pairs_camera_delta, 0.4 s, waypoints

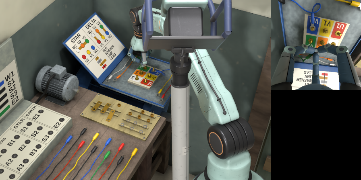R 28 -125 2041, 3 75 66, -72 47 -51, 11, tips 0 -12 133, 12 7 135, -12 6 134. Base. Camera 1344, 2 -74 -67

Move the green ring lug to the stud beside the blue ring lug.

position x=+16 y=+4 z=+18 rotation rx=+1.1 ry=-12.9 rz=-9.6 grip=-11 thumb thumb_x=+0 thumb_y=+4 thumb_z=-3 index index_x=-8 index_y=-4 index_z=-6 middle middle_x=+7 middle_y=-3 middle_z=-4
